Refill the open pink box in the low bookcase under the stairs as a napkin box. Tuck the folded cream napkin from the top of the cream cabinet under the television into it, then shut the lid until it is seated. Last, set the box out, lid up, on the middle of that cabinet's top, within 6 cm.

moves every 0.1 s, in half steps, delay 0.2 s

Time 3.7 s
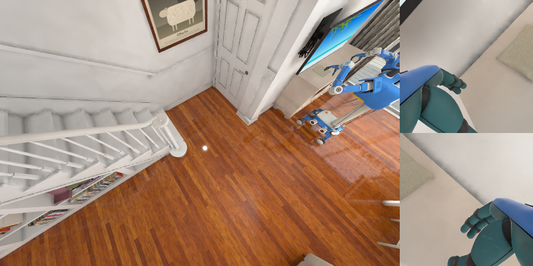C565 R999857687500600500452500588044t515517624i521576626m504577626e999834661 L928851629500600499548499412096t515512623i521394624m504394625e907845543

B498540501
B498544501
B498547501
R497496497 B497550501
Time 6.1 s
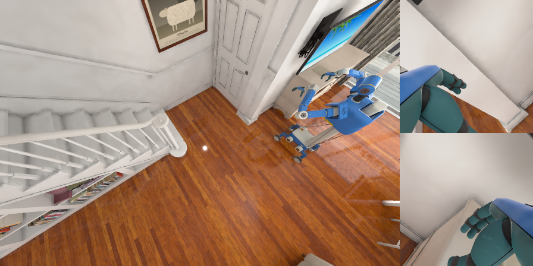C565 R897857599500600500450500586044t515517624i521576626m504577626e993834579 L786851538500600500550500414096t515512623i521394624m504394625e771844454

B496578502
B497578502
B497578502
B496576502
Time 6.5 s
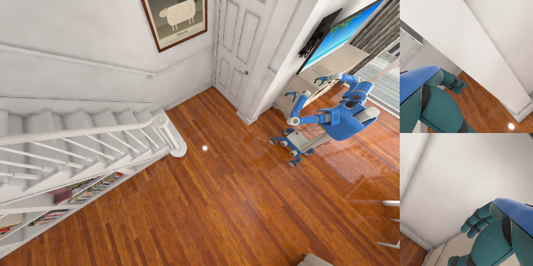C565 R872857583500600500449500586044t515517624i521576626m504577626e965834561 L762851522500600500551500414096t515512623i521394624m504394625e744844435

B496575502
B497574502
B497572502
B497571502
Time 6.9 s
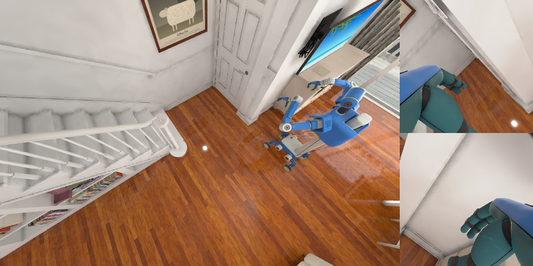C565 R845857565500600500449500586044t515517624i521576626m504577626e938834544 L734851503500600500551500414096t515512623i521394624m504394625e717844417

B497569502
B497568501
B497565501
B497562502
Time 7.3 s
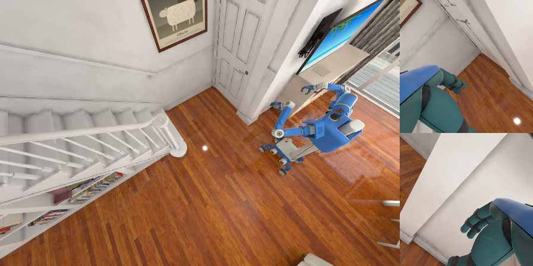C565 R816857547500600500448500586044t515517624i521576626m504577626e912834528 L706851485500600500552500414096t515512623i521394624m504394625e693844400

B497560502
B497558501
B497555501
B497553502
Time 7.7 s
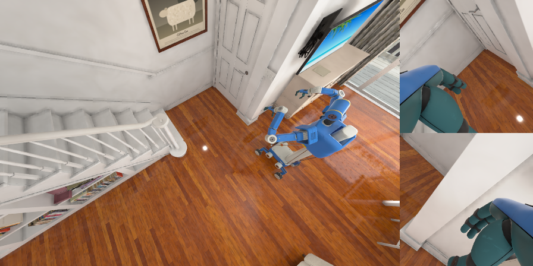C565 R797857534500600500448500585044t515517624i521576626m504577626e891834514 L688851472500600500552500415096t515512623i521394624m504394625e672844385

B498550502
B498546501
B498543501
B498541501
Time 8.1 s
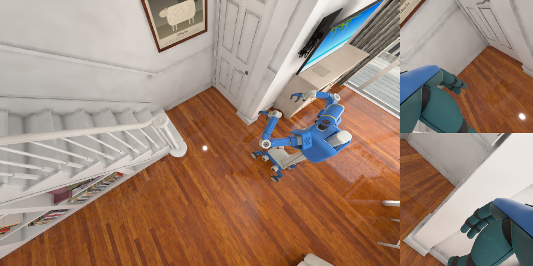C565 R777857521500600500447500585044t515517624i521576626m504577626e873834503 L668851458501600500553500415096t515512623i521394624m504394625e654844373

B499537501
B499534501
B499530501
B499526500
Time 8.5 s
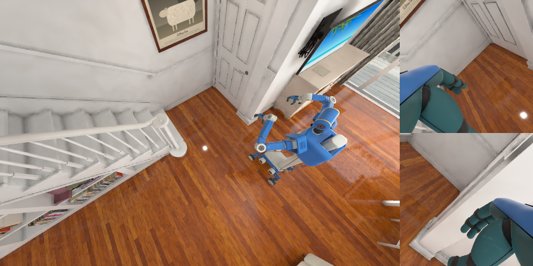C565 R764857513500600500447500585044t515517624i521576626m504577626e859834494 L655851449500600500553500415096t515512623i521394624m504394625e641844363

B499523500
B499519501
B499515501
B499512500
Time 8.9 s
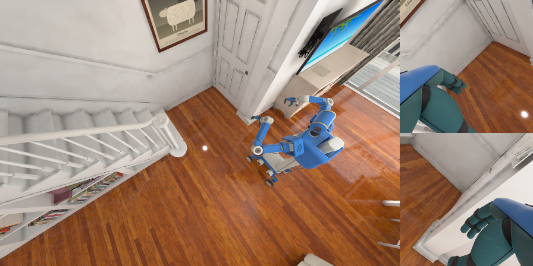C565 R757857508500600500447500585044t515517624i521576626m504577626e851834489 L648851444500600500553500415096t515512623i521394624m504394625e633844358

B499508500
B500504500
B500502500
B501504500
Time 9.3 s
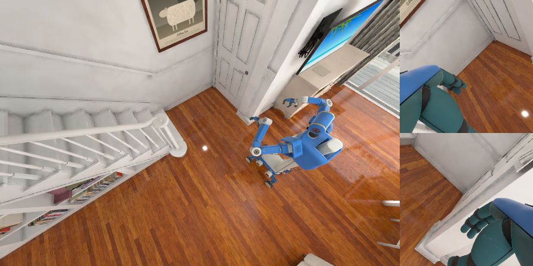C565 R754857506500600500447500585044t515517624i521576626m504577626e848834486 L645851442500600500553500415096t515512623i521394624m504394625e630844355

B501507500
B502512500
B502516500
B503520500
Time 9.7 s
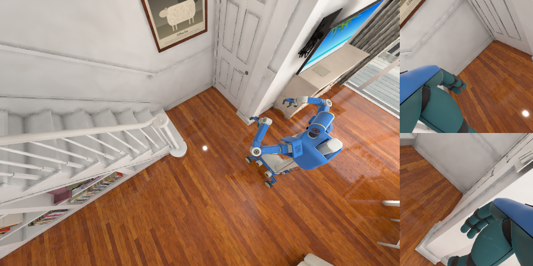C565 R753857505500600500447500585044t515517624i521576626m504577626e845834485 L644850442500600500553500415096t515512623i521394624m504394625e627844354

B503524500
B504528500
B505532500
B505535500
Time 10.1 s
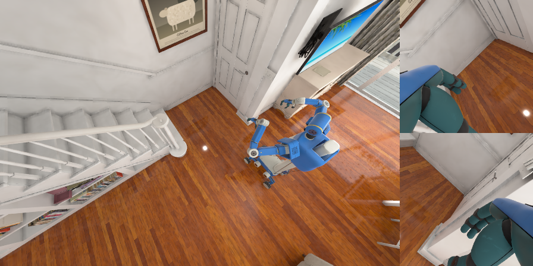C565 R743857501500600500447500585044t515517624i521576626m504577626e836834482 L634850437500600500553500415096t515512623i521394624m504394625e618844350

B505539500
B506542500
B507545500
B507549500
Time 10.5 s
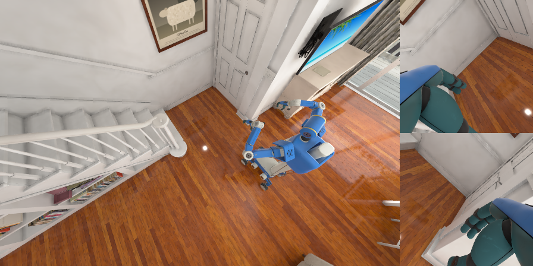C565 R729857494500600500447500585044t515517624i521576626m504577626e821834475 L620850431500600500553500415096t515512623i521394624m504394625e604844343

B507552500
B508555500
B508558500
B508560500
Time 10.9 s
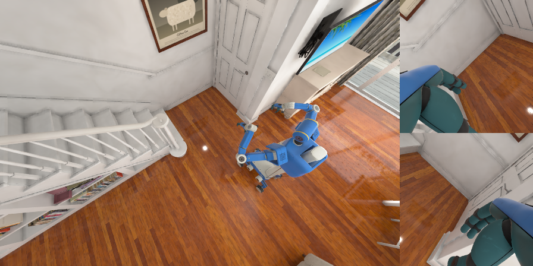C565 R706857484500600500447500585044t515517624i521576626m504577626e801834466 L597850421500600500553500415096t515512623i521394624m504394625e584844335

B509563500
B510565500
B510568500
B510569500
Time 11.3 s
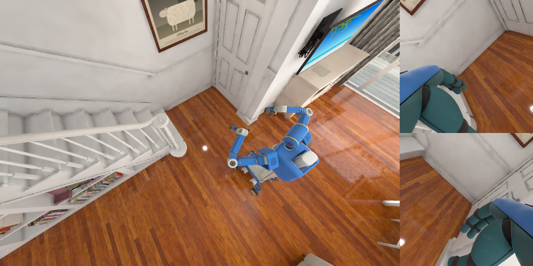C565 R685857475500600500447500585044t515517624i521576626m504577626e777834456 L576850411500600500553500415096t515512623i521394624m504394625e560844324

B510571500
B510574500
B510574500
B511575501
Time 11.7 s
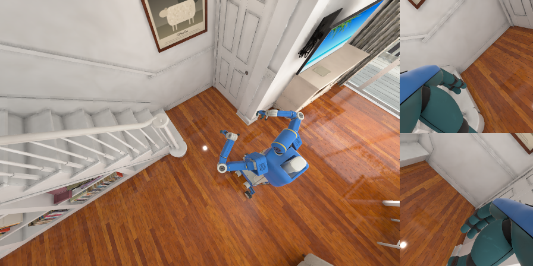C565 R654857461500600500447500585044t515517624i521576626m504577626e750834443 L544851397500600500553500415096t515512623i521394624m504394625e532844312

B511576501
B511578500
B511578500
B511578500
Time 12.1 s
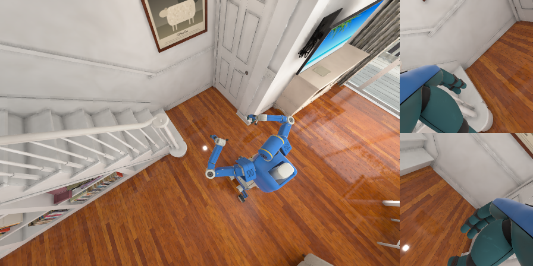C565 R628857450500600500447500585044t515517624i521576626m504577626e720834430 L519851386500600500553500415096t515512623i521394624m504394625e503844299

B511578500
B511578500
B511577500
B511578500
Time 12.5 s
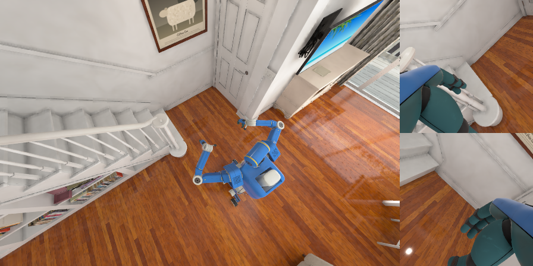C565 R593857434500600500447500585044t515517624i521576626m504577626e690834417 L484851370500600500553500415096t515512623i521394624m504394625e472844285

B511577500
B511576500
B511575500
B510573500
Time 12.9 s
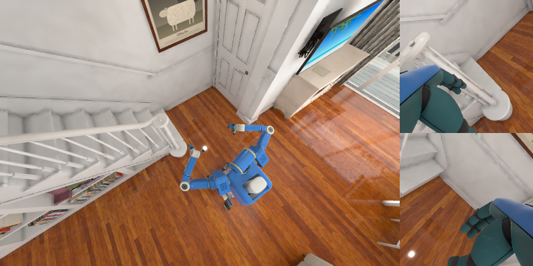C565 R563857421500600500447500585044t515517624i521576626m504577626e660834403 L454851357500600500553500415096t515512623i521394624m504394625e442844272

B510573500
B510571500
B510569500
B510567500
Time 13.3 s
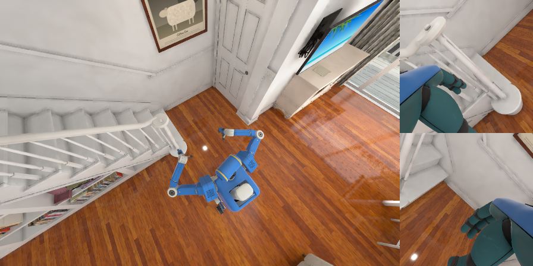C565 R539857410500600500447500585044t515517624i521576626m504577626e632834391 L430851346500600500553500415096t515512623i521394624m504394625e415844259

B509564500
B509562501
B508559501
B508557500
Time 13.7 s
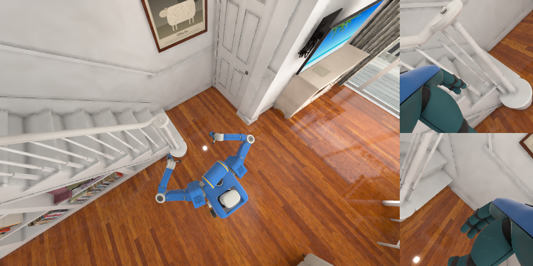C565 R513857399500600500447500585044t515517624i521576626m504577626e607834380 L404851335500600500553500415096t515512623i521394624m504394625e389844248

B508554500
B507551500
B507547500
B506545500
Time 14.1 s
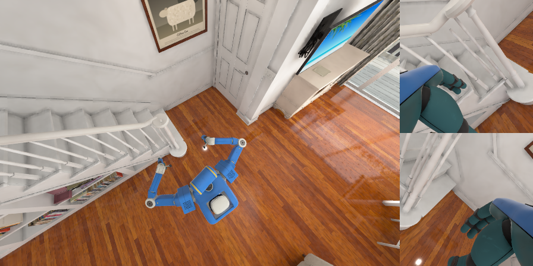C565 R492857389500600500447500585044t515517624i521576626m504577626e586834371 L383851325500600500553500415096t515512623i521394624m504394625e368844239

B506541500
B505537500
B505534500
B504530500
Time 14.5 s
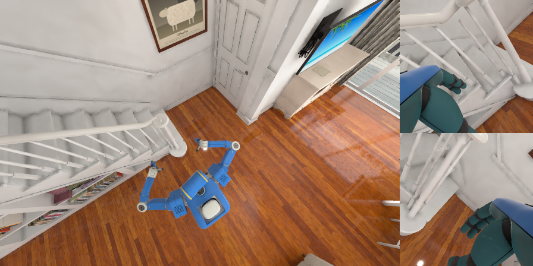C565 R476857382500600500447500585044t515517624i521576626m504577626e570834363 L367851318501600500553500415096t515512623i521394624m504394625e352844231

B504526500
B503522500
B503519500
B502514500
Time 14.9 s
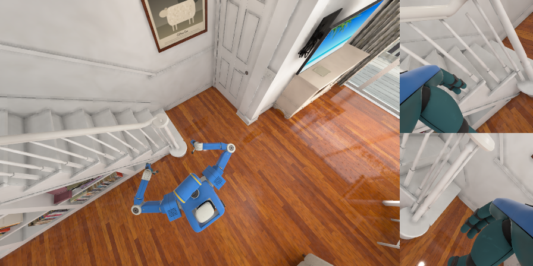C565 R465857377500600500447500585044t515517624i521576626m504577626e559834359 L356851313500600500553500415096t515512623i521394624m504394625e342844227

B501510500
B501506500
B501503500
B500503500
